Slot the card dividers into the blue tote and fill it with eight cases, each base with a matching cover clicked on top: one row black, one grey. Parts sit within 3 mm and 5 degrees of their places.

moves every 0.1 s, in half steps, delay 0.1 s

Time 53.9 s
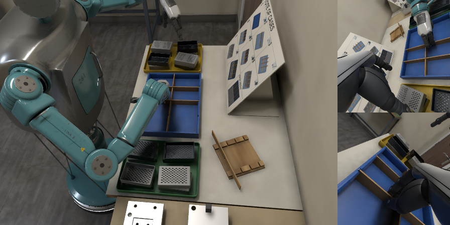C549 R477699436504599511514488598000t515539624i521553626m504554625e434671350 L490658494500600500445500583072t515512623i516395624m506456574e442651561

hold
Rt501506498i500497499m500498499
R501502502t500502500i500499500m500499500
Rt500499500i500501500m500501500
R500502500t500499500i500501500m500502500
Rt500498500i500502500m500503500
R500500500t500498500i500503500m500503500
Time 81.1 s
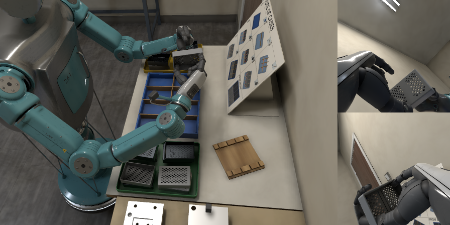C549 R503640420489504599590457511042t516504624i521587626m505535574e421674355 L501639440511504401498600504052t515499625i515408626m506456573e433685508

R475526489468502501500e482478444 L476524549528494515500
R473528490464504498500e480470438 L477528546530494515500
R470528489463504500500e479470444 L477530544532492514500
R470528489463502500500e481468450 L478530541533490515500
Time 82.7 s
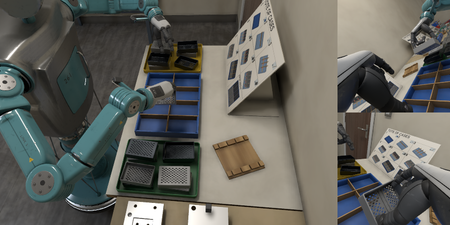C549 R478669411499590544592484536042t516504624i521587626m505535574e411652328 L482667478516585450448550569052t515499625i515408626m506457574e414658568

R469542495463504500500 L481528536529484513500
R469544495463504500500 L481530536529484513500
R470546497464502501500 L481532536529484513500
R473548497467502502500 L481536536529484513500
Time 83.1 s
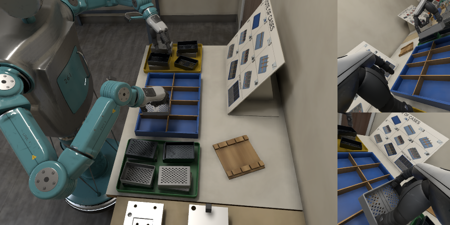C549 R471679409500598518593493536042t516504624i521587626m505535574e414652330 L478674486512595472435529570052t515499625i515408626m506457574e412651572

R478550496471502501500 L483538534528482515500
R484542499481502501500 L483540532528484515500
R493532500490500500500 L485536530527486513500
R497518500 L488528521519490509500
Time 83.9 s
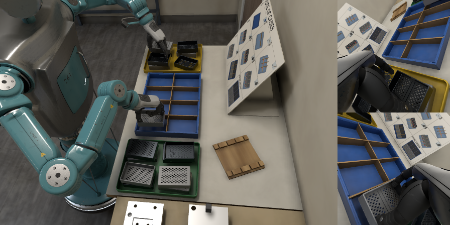C549 R467690407500600500593500536042t516504624i521587626m505535574e415655332 L472686497501600500422500563052t515499625i515408626m506457574e413651571

hold
R500504500 Lt500498500i500502500
R498512501 Lt500493500i500508500
R498524501 Lt500499500i500501500
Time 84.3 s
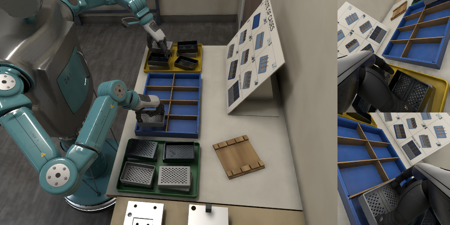C549 R467690407500600500593500536042t516504624i521587626m505535574e415656332 L472686497500600500422500562050t515498625i516409626m506457574e413651571

R498534501 Lt500495500i500504500m500500499
R498534501 Lt500499500m500500501
R498530501 Lt500497500i500504500
R500520500 L500502500t500497500i500504500m500500501
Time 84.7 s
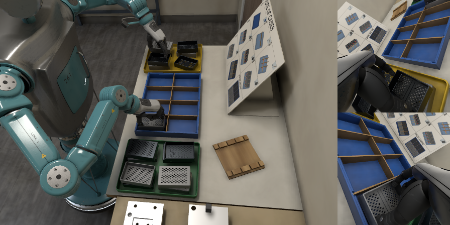C549 R467697408500600500593500536042t516504624i521587626m505535574e413659333 L472686497500600500422500562044t515494625i516414626m506457574e413651571

R500512500 L500504500t500497500i500504500
L500512500t500497500
L500520500t500497500
L500526500t500498500i500503500m500500499
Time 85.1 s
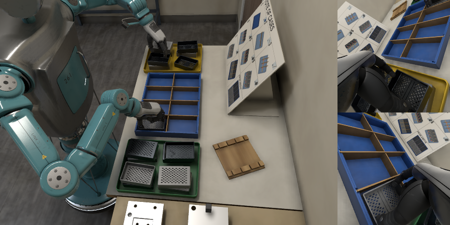C549 R467699408500600500593500536042t516504624i521587626m505535574e413660333 L472687497500600500422500562039t515491625i516418626m506457575e412652571

L500528500t500494500i500507500m500500497
L500522500t500501500i499500500m500499500
L500514500t500500499m500500501
Lt500501500i500496500
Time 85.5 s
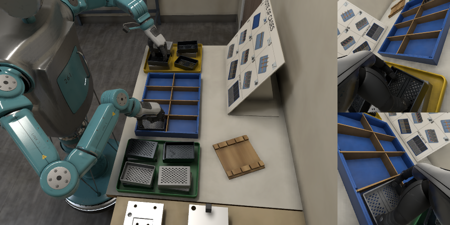C549 R467699408500600500593500536042t516504624i521587626m505535574e413660333 L472692497500600500422500562034t515488625i515421626m506456573e411653571

L500502500
hold
hold
Lt500507500i502494500m499503499
Li502495500
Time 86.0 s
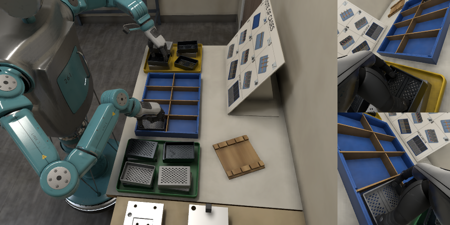C549 R467699408500600500593500536042t516504624i521587626m505535574e413660333 L472693497500600500422500562037t515489625i516417626m506457574e411653571

Lt500507500
Lt500504500i502498501m500503499
Lt500503500i502499501
Lt501504499i503499500m500503499
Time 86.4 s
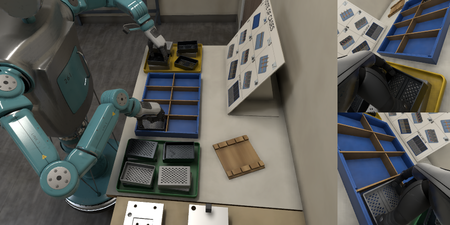C549 R467699408500600500593500536042t516504624i521587626m505535574e413660333 L472693497500600500422500562044t515496625i518413626m505461573e411653571

Lt501504499i503497500
Li503495500m500502500
Li503495500
Lt501505500i502494500m500501501
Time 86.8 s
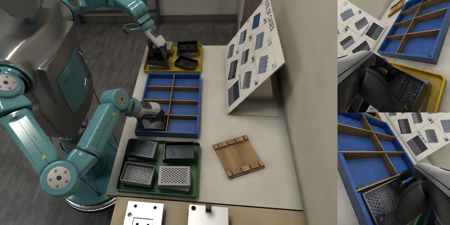C549 R467699408500600500593500536042t516504624i521587626m505535574e413660333 L472693497500600500422500562043t516496624i522413627m505463573e411653571

Lt501506500m500501501
Lt500507499i498494499
Rt499502500i495498499m501508500 L500500500
Rt499504500i495496499 L500496500
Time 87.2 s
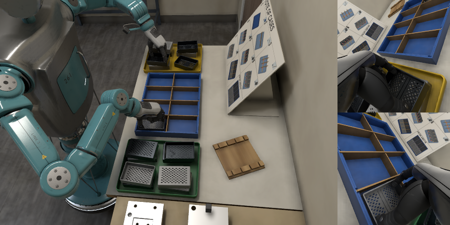C549 R467699408500600500593500536043t516504624i520587626m506537574e413660333 L472693497500600500422500562043t517496624i521413627m505464574e411653571

L502488499
Rt499504500i498497500 L502472496
Rt499504500 L506458491
Rt500501500i500497500 L520452476500498500500
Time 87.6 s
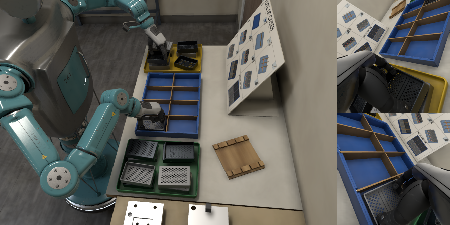C549 R467699408500600500593500536040t515509624i515583625m506543574e413660333 L473687496500600500422500562043t517496624i520413627m505464574e413653571

Rt500505500i500493500m500500498 L536454457
R502492499t500499500i500499500m500501500 L548466441501496502500
R500478500t500501500i500502500 L554480432500494500500
R499460498500498500500m500500501e511474495 L557492429500494500500
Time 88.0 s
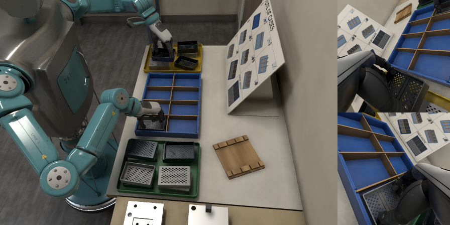C549 R467697407500600500593500536037t515510624i515580625m506544574e413659333 L482680485499600500420500560043t517496624i520413627m505464574e429659558

R498446494500494500500t500501500 L557498429502496499500
R496448484499484498500 L559504428500496497500
R491458474496476498500 L557514429499494498500
R488472467496470498500 L549528438499494498500
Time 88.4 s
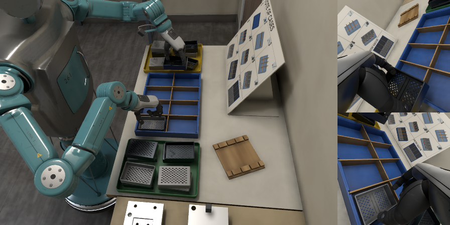C549 R466687404502600498589499546037t515511624i515582625m506544574e413652329 L495681470499600500418499557043t517496624i520413627m505464574e441662541

R488482462498464497500 L541540451
R486488461498462497500 L525540470
R488492462498464497500 L511532487499498498500
R488496462496464495500 L503520498
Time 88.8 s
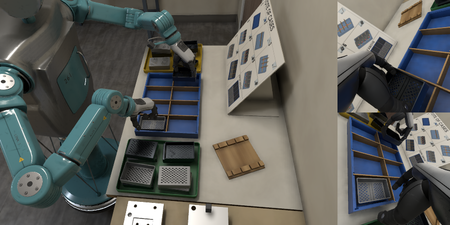C549 R463684396505600497574498568037t515511624i515582625m506544574e404646321 L501689462500600500417500555043t517496624i520413627m505464574e443665533

R488500462496464495500
R488502459496464498500
R488504459496464498500
R488506459496464495500
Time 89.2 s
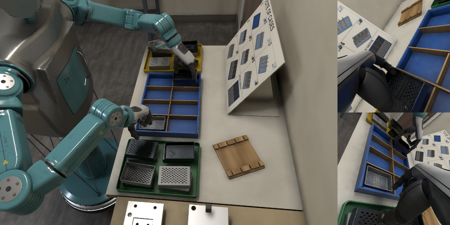C549 R461684387509600496553499585037t515511624i515582625m506544574e396642317 L501690462500600500417500555043t517496624i520413627m505464574e443665533

R488510462496464495500
R489512464498464497500
R488512467496468498500
R491508474496476498500
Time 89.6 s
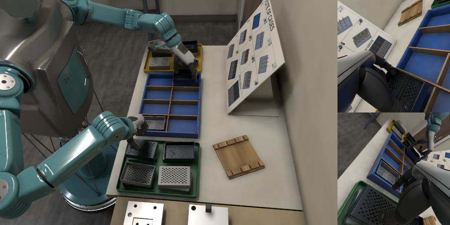C549 R458686380513599497530499596037t515511624i515582625m506544574e391641315 L501690462500600500417500555043t517496624i520413627m505464574e443665533

R494506485499484498500
hold
R500502497
hold
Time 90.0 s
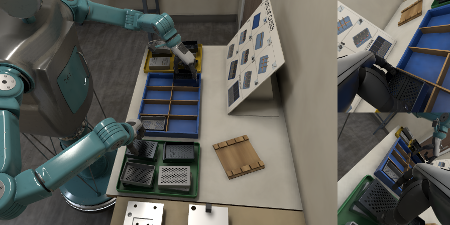C549 R458687377514599497523499597037t515511624i515582625m506544574e390641314 L501690462500600500417500555043t517496624i520413627m505464574e443665533

R500500500
hold
Re501510502
Re502524506
Re499536508
Re501538512
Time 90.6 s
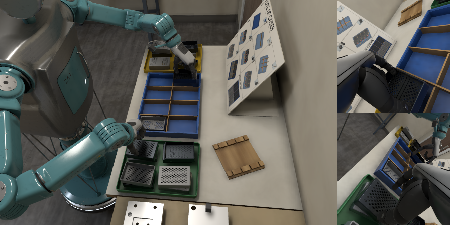C549 R458687378514599497523499597037t515511624i515582625m506544574e390645315 L501690462500600500417500555043t517496624i520413627m505464574e443665533

Re502540513
R500500500497500500500e502544516
Re503548518
Re504550522
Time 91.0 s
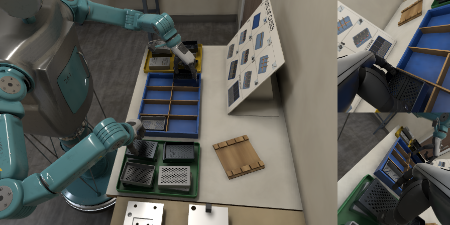C549 R458687378514599497523500597037t515511624i515582625m506544574e390655319 L501690462500600500416500555043t517496624i520413627m505464574e443665533

Re504552526
R500500500500500500500e502538520
hold
hold
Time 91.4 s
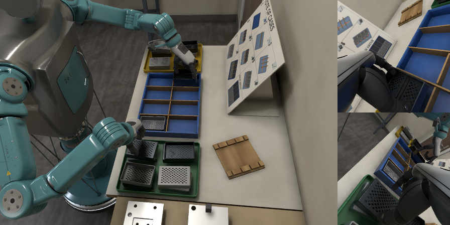C549 R458687377514599497523500597037t515511624i515582625m506544574e391662322 L501690462500600500417500555043t517496624i520413627m505464574e443665533

hold
R500500500
Rt500498500i500502500
Rt500492500i500508500 L500506500500502500500
Rt500490500i500510500 L500512500
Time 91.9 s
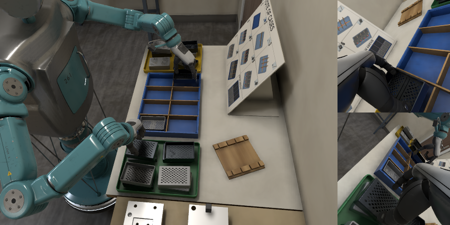C549 R458687377514599497523500597040t515509625i515585625m506544574e391662322 L501690462500600500417500555043t517496624i520413627m505464574e443665533

L502524499500502500500
Rt500496500 L502532499
L500534500
L500530500
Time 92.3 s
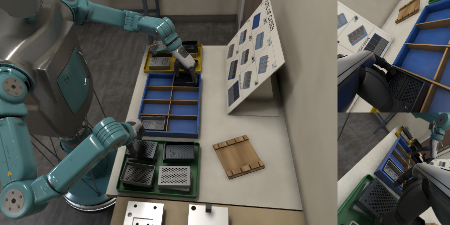C549 R458687377514599497523500597052t515501625i515592625m506544574e391662322 L501696462500600500417500556043t517496624i520413627m505464574e441668533

R500506500 L500522500
R502512499 L500512500
R503520498
R504526499 L500502500
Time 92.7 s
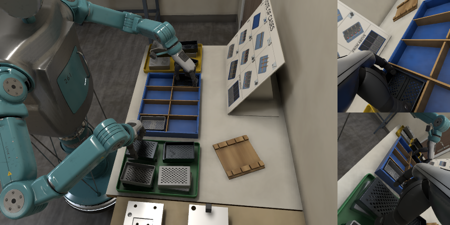C549 R458689377514599497523500597052t515501625i515592625m506544574e390663323 L501699462500600500417500556043t517496624i520413627m505464574e440669533

R503524500
R502516499
R502508499
hold
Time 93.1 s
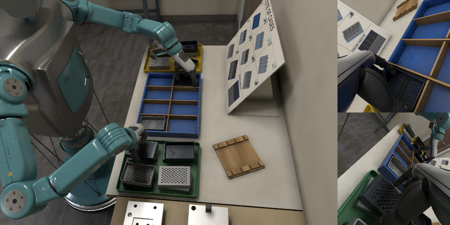C549 R459693377514599497523500597052t515501625i515592625m506544574e389664323 L501699462500600500417500556043t517496624i520413627m505464574e440669533

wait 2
Rt500504500i500494500 Lt498496500i495500499m501492500
hold
Rt500504500i500494500 Lt499496500i496501499
Rt500504500i500494500 Lt500496500i499503499m500498501
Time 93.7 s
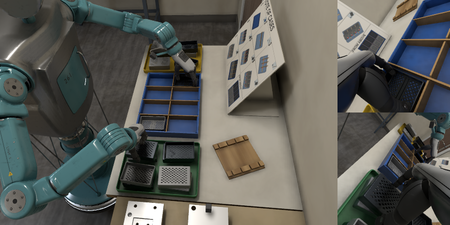C549 R459693377514599497523500597046t515504625i515587625m506544574e389664323 L501699462500600500417500556043t515493624i516413626m506457574e440669533

Rt500504500i500494500 Lt500496500
Rt500499500i500499500 Lt500499500i500501500
Rt500504500i500496500m500500499 Lt500495500i500505500m500500499
Rt501508500i501492500m500500497 Lt500499500i500502500m500500499
Rt501512500i501489500 Lt500497500i500503500
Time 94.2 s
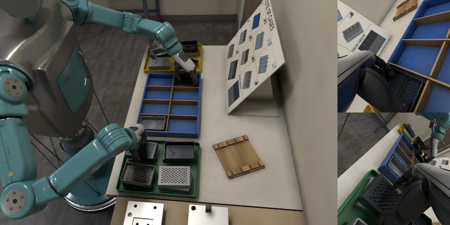C549 R459693377514599497523500597044t515505624i515584625m506544574e389664323 L501699462500600500417500556037t515489624i515417625m506456574e440669533

Rm500500497 Lt500501500i500499500m500500501
Rt500512500i500489500m500500497 Lm500500501
Ri500489499m500500497 Lt500501500
Rm500500497 L500494500
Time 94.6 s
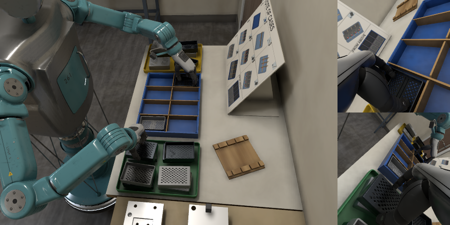C549 R459693377514599497523500597042t515507625i515583626m506544570e389664323 L501699462500600500417500556037t515489624i515418625m506456574e440669533

R500496500m500500497 L500486500
R500486503 L498472501
R501470504m500500497 L497452502500502500500
R508458514500498500500 L489440513500506500500e511470519
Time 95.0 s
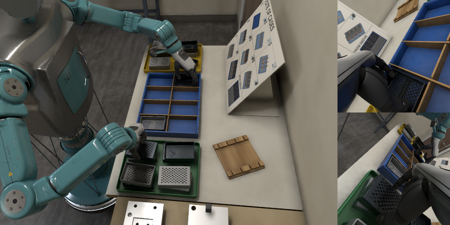C549 R459691377514599497523500597042t515506625i515582625m506544567e391663323 L501695462500600500417500556037t515489624i515417625m506456574e442667534

R518452536m500500497 L475440530500512500500
R532458558498498501500 L459452552500520500500
R540472577498498501500 L443468568500528500500
R546486588498496501500m500501499 L434486579501532502500
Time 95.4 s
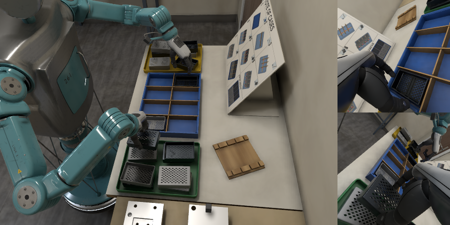C549 R464682386513599496521501598042t515506625i515582625m506544563e405664330 L494683470501600500424501565037t515489624i515417625m506456574e438661546

R549494593498496501500 L429496583500534503500
R550496594 L429500583500534503500
R548498594500496500500 L432500581501532502500
R547500592500496500500 L441500569501526502500
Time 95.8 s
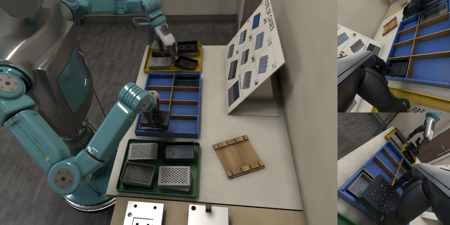C549 R474680407512599496519502598042t515506625i515582625m506545563e422665345 L479682488501600500442500582037t515489624i515417625m506456574e423655564

R549500593500496500500 L456502549500520503500
R549500593500496500500 L475502527498512501500
R549500593 L491502511
R549498593500498500500 L498500504
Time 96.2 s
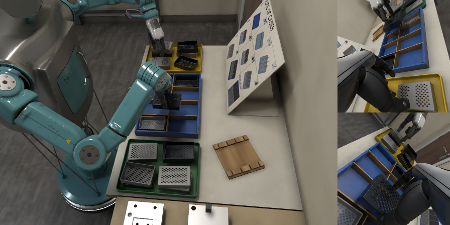C549 R484680427511599495516503599042t515506625i515582625m506545563e433661363 L471682497500600500453501588037t515489624i515417625m506456574e415650571

R549498593498496501500
R549502593
R549504593499496498500
R546512588e521452588
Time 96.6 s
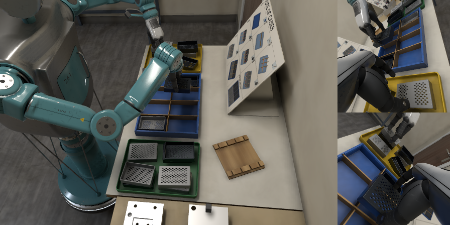C549 R495680447510599494513505599042t515506625i515582625m506545563e441653383 L471682497500600500453500588037t515489624i515417625m506456574e415650571

R542522578502498499500e516448577
R535528559502498499500e508456566
R523526535e502476543
R512518516e500490520
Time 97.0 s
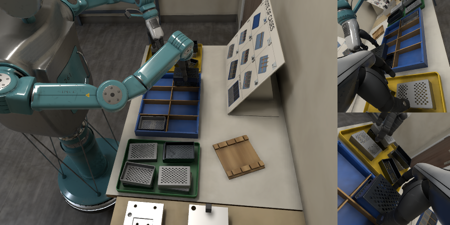C549 R502685462510599494511505599042t515506625i515582625m506545563e443644398 L471682497500600500453500588037t515489624i515417625m506456574e415650571

R505510504
hold
hold
R500500500
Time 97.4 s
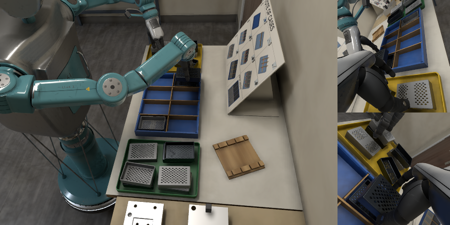C549 R503687463510599494511505599042t515506625i515582625m506545563e443644399 L471682497500600500453500588037t515489624i515417625m506456574e415650571

R498502501498500501500 L504500502
R496508501497500502500 L510500507500496500500
R494514502495500504500 L522500514500488500500
R492516503494500505500e500492507 L538500522500478500500
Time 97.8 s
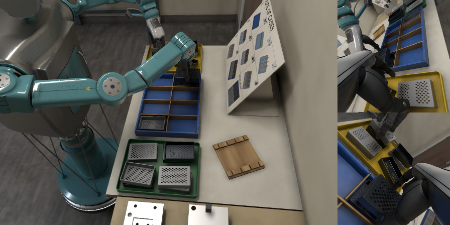C549 R502688463509599492511507599042t515506625i515582625m506545563e443644400 L474682498500600500449500586037t515489624i515417625m506456574e415650571

R494514502495500504500e502490506 L550500528500474500500
R498512501e501496502 L556500534500472500500
R500510500e500498500 L559500534500470500500
R500506500e502498499 L559500534502468499500
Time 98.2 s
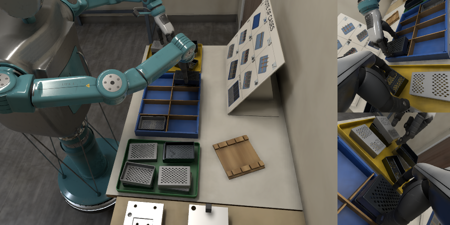C549 R502691464507599490511509599042t515506625i515582625m506545563e443643400 L485682505500600499433500574037t515489624i515417625m506456574e417651569

R499504498e502496496 L559502534502468499500
R496502498e501498492 L559506534500468500500
R496500495e503498488 L559510534500470500500
R496500495e503498488 L555514532502472499500
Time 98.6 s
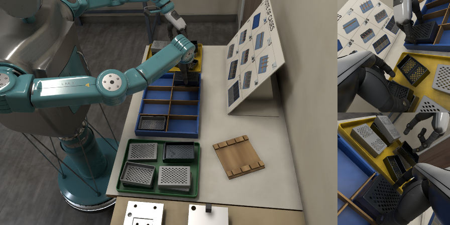C549 R501692463507599490511509599043t515506625i515583625m506545563e443642399 L498683513499600499417500556037t515489624i515417625m506456574e421652566

R498500497502500499500e503500483 L547514528502476499500
R498504497506500495500e502508469 L530512518502482499500
R496506495511500492500e501514457 L517508510502490499500
R495508496513500491500
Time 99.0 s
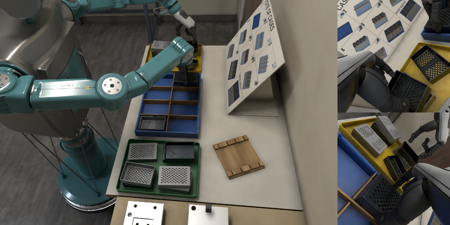C549 R501692462511599494511505599043t515506625i515583625m506545563e444643392 L505686517499600500410499544037t515489624i515417625m506456574e424654564

R495506496510500493500e500510466
hold
R501502502
R504502502e501490502
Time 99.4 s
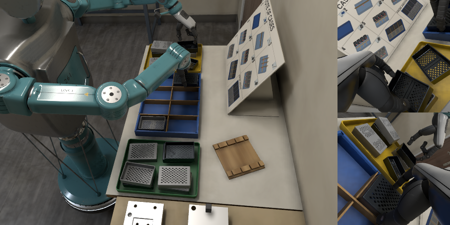C549 R500693462514599498511500599043t515506625i515583625m506545563e444645388 L505686517500600500410500544037t515489624i515417625m506456574e424654564

Re503486500
hold
hold
Rt499511499
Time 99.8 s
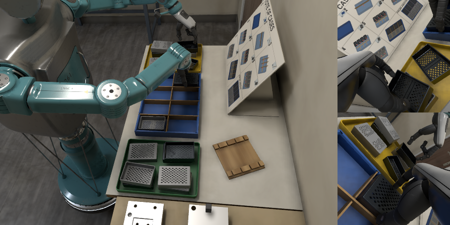C549 R501693462514599498511500599043t515506625i515583625m506545563e444643388 L505686517500600500410500544037t515489624i515417625m506456574e424654564

hold
Rt500506500i501494500 L500502500
Rt501501500i500499500 L500506500
Rt501499501i500501500 L500512500
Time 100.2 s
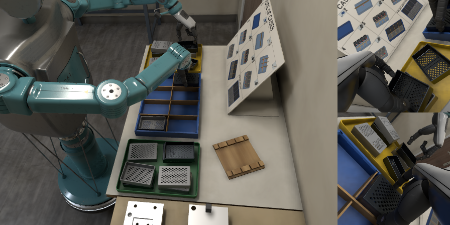C549 R501693462514599498511500599044t514505624i515583625m506545563e444643388 L505686517500600500410500544037t515489624i515417625m506456574e424654564

Rt501499501i500502500 L500518500
R501498502t500498500i500502500 L500522500
Rt500498500i500503500 L500524500
R500492500t500496500i500507500m500499504e502486496 L498522501
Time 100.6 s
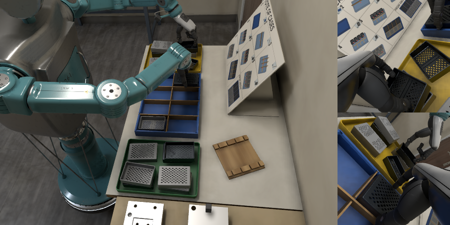C549 R501693463514599498511500599047t515503625i515586625m506545563e444643389 L505691517500600500410500544037t515489624i515417625m506456574e423656564

R499482496498500501500t500497500m500499506e505476494 L500516500
R498478484493502507500t501500500m500500507e503474498 L500508500
R497484465484502516500m500500506 L499504498
R497492455480500520500t500501500m500500506
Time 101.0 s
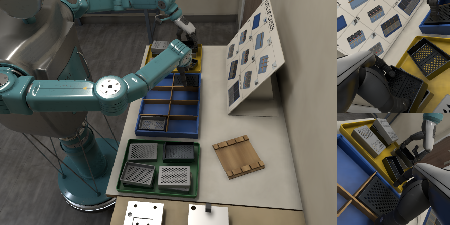C549 R500690459508599493512506599052t515501625i515592625m506544570e445638389 L505693517500600500410500544037t515489624i515417625m506456574e423656564

R497500458481500518500
R498508470488500514500
R498518484493500507500
R499522496
